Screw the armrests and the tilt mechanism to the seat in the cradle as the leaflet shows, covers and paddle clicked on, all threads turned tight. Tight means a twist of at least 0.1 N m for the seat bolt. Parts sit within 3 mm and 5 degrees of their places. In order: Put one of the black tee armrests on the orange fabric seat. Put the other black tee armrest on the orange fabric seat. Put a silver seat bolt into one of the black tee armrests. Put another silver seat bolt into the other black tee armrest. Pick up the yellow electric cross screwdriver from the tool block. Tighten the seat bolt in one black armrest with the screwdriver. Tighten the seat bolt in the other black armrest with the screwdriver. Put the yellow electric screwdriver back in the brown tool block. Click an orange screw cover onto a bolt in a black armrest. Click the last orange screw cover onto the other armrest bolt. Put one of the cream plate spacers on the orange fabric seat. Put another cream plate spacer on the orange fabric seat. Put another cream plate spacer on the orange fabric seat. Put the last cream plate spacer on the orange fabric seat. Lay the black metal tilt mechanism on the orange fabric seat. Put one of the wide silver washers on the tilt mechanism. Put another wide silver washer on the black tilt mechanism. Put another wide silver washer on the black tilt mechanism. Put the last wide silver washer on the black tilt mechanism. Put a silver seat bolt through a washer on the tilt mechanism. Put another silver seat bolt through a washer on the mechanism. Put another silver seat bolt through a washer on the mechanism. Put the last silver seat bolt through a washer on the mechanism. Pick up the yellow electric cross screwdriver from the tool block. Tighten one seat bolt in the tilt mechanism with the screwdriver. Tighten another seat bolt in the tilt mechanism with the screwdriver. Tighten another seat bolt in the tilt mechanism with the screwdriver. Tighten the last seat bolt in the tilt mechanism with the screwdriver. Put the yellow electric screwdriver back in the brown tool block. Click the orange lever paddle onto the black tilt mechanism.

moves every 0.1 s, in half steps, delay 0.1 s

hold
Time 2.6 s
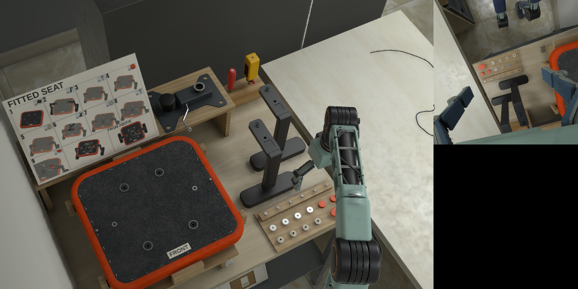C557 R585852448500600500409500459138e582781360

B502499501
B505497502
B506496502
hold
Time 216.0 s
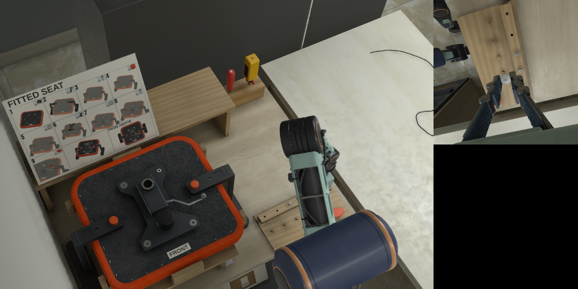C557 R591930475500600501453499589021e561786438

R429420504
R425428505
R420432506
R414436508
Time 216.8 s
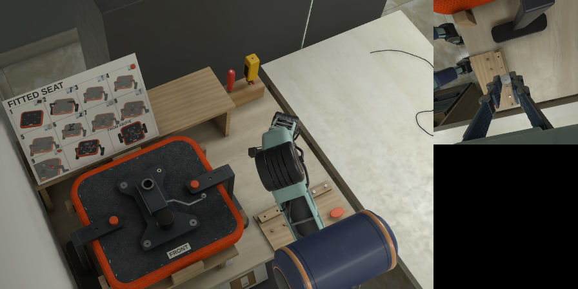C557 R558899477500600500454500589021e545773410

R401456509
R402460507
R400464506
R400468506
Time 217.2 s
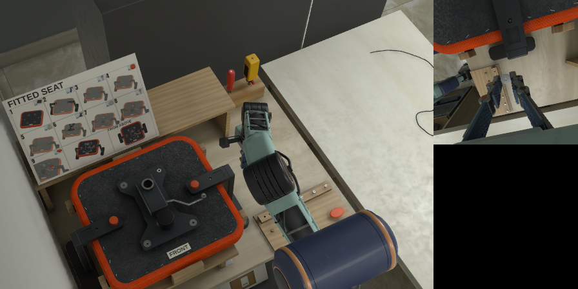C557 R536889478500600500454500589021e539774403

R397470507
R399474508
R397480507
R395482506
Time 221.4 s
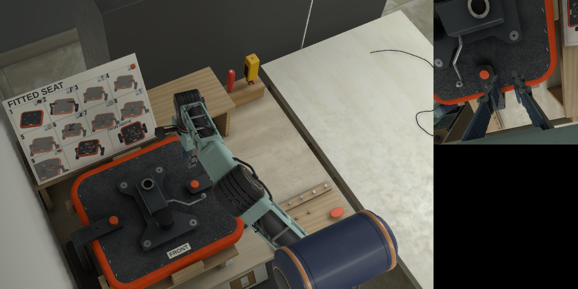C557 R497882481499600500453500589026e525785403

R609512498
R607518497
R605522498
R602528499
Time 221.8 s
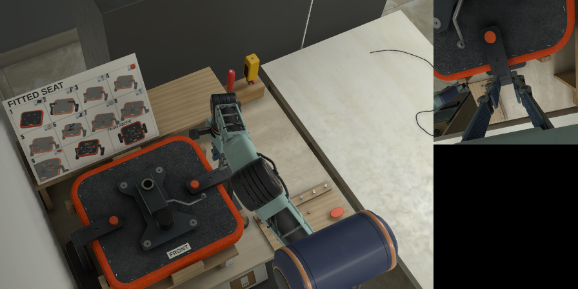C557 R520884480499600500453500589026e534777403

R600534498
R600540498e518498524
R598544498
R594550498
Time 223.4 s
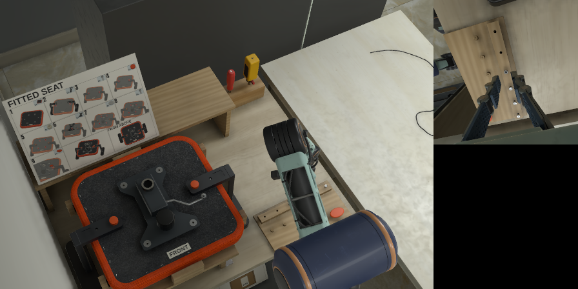C557 R581940480500600499453501588026e554796443

hold
hold
hold
R500516500
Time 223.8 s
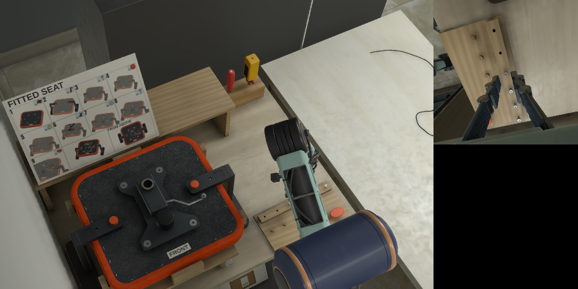C557 R581942480500600500453500588026e555797444

R500530500
R498532499
R498526499
R500518500
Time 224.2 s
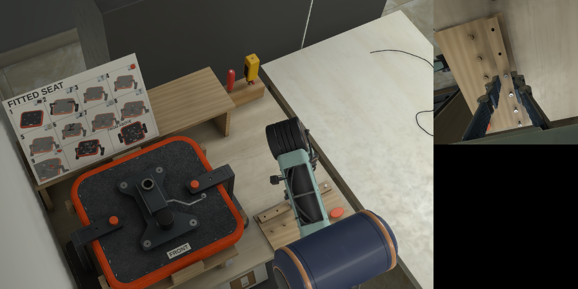C557 R581947480500600500453500588026e556800447

R500510500
hold
hold
hold
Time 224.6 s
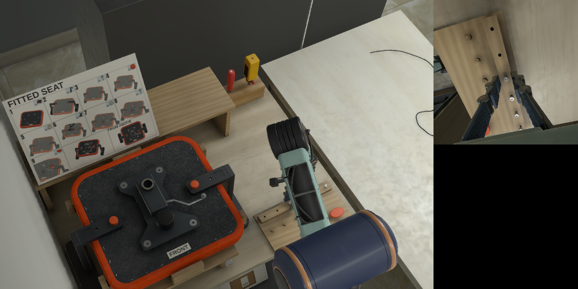C557 R581950480500600500453500589026e557802448

R500500500500500500474
hold
hold
hold
hold
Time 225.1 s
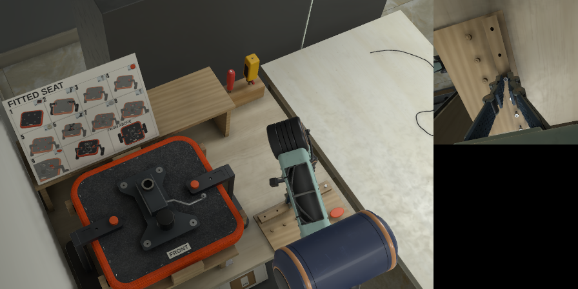C557 R581950480500600500453500589010e557802448

hold
hold
hold
R500484500
R500466500
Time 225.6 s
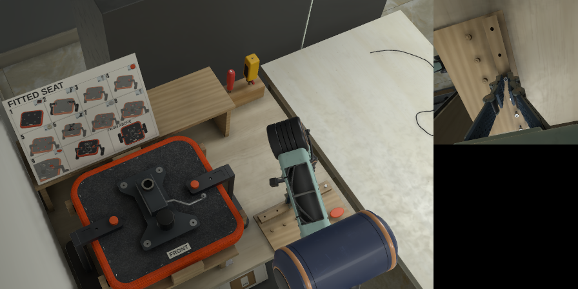C557 R581950480500600500453500589010e557802448

R496448498
R489434495
R475418488
R461408479
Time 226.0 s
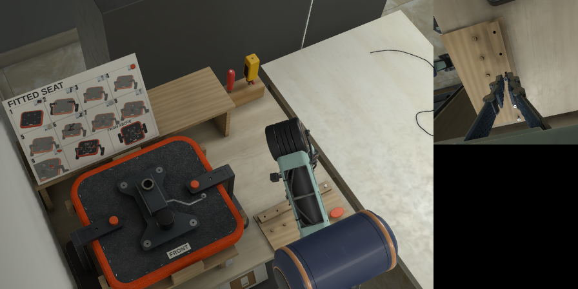C557 R580939479500600500453500589010e555794442

R448406474
R437412468
R432420466
R427424463e469460410
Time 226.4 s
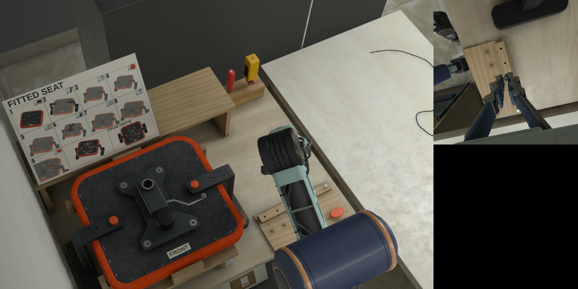C557 R569919474500600501453499588010e548780424

R421428461
R418432459
R418436459
R416440458
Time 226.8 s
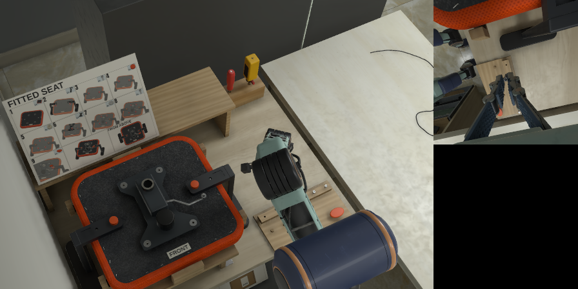C557 R552903465500600500453500588010e544771404

R412442456
R410444456
R410450456
R407452454
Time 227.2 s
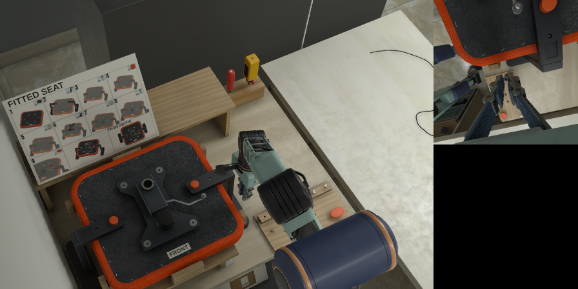C557 R534890455500600500453500588010e547766388

R408456452
R407458454e494500462
R407462454
R406466451
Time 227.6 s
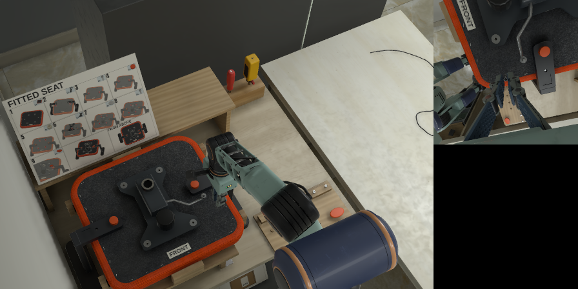C557 R514880445500600500453500588010e548764378

R404470450
R404474450
R400482449
R400490449
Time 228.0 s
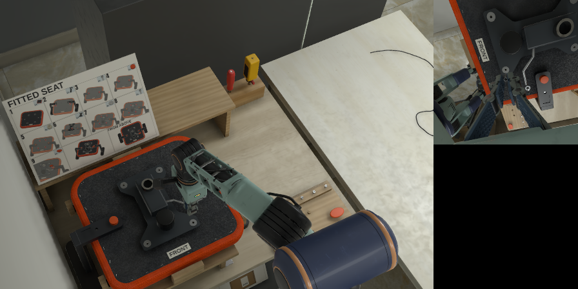C557 R493873434501600500453500588010e543767372

R402506450e449534476
R409522455e447538477
R430542465
R454556476
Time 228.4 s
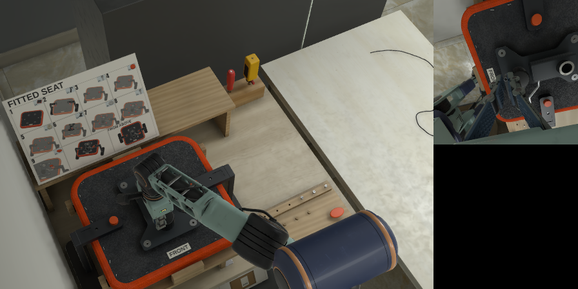C557 R472874423501600500454501589010e532774367

R476552489
R492538498
R499520502
R500506500
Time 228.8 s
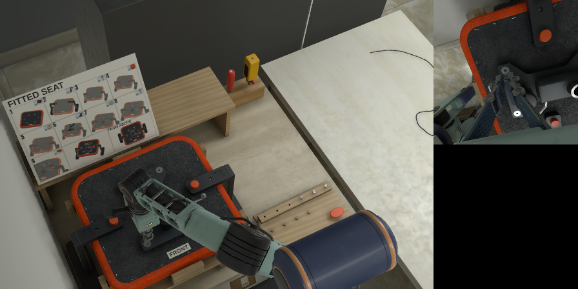C557 R466884419500600500454501589009e525779366

hold
hold
R501502498
R501508498
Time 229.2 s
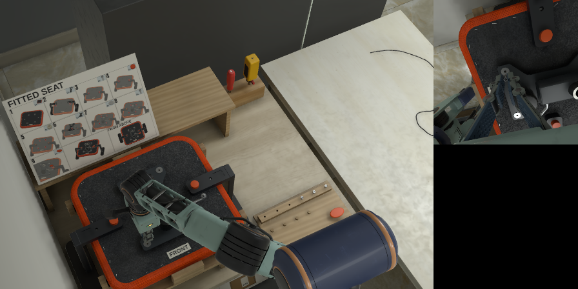C557 R466885419500600500454500589009e525780366

R501510498
R499512497
R499512497
R499510497
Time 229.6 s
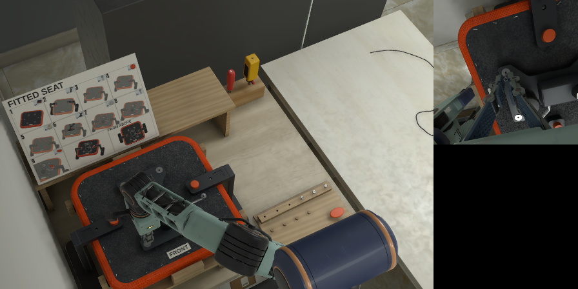C557 R466888419500600500454500589009e524780366

R500510500
R500510500
R500512500
R500512500
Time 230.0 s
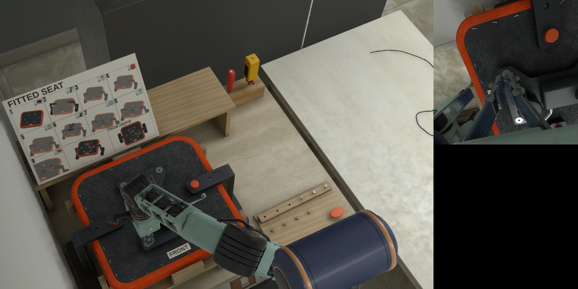C557 R465890419500600500453500589009e523781366

R500512500
R500510500
R500512500
R500512500
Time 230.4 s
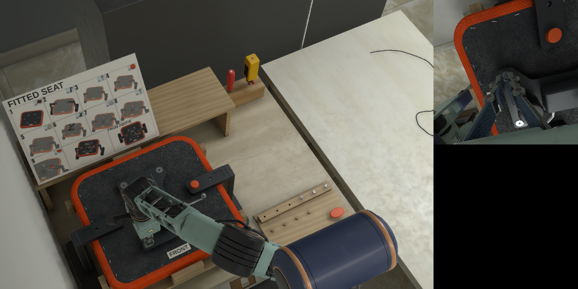C557 R465892418500600500454500589009e522782366

R500512500
R500510500
R500508500
hold
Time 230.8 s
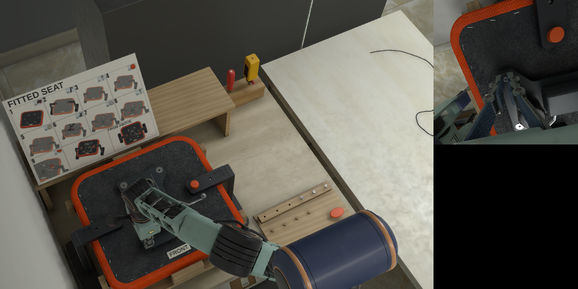C557 R465895419500600499454501589010e521783367

hold
R501500498500500500516
hold
hold
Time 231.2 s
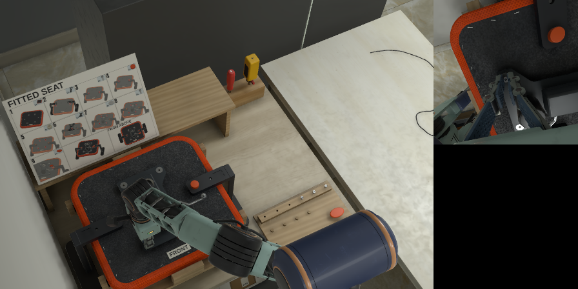C557 R466895419500600499454501589013e521783367

hold
hold
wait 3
R502474501
R507448503
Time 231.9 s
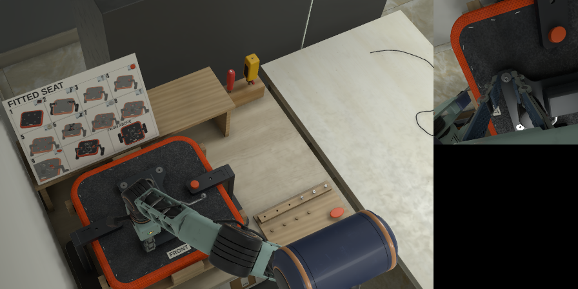C557 R466895419500600500454500589026e521783367

R525430512
R546424524e546460502
R567436536
R582456543
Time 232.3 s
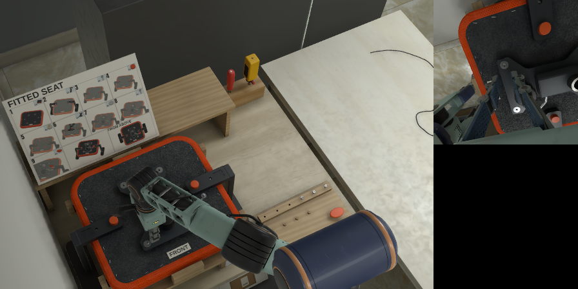C557 R471881421500600500454500589026e529776367

R590476549
R593488551
R594498549
R594506549
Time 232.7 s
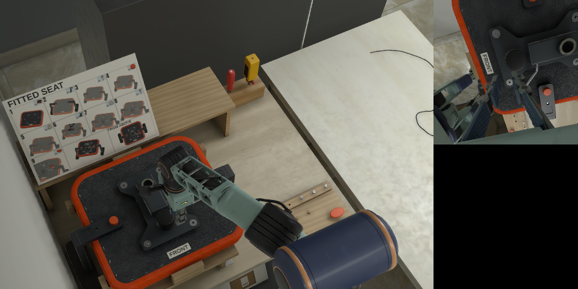C557 R490875432499600499454500589026e541768371

R596512550
R594516549e521492521
R592522548
R591526547
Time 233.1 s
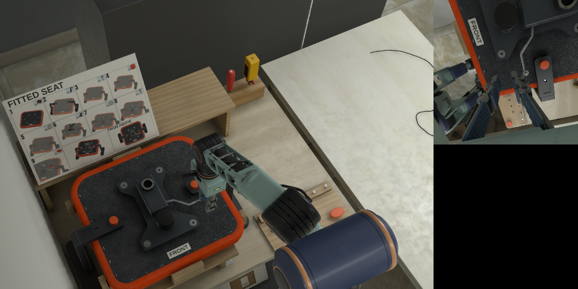C557 R511877443499600499453500588026e549764377

R590528549
R591530547
R589534546
R587538545
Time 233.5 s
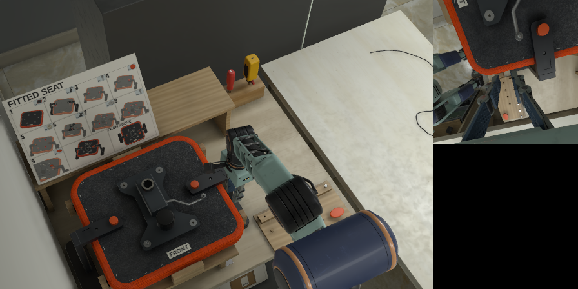C557 R531883453499600499453501588026e550764385

R587542545
R587544545
R586546543
R584550542e490528568
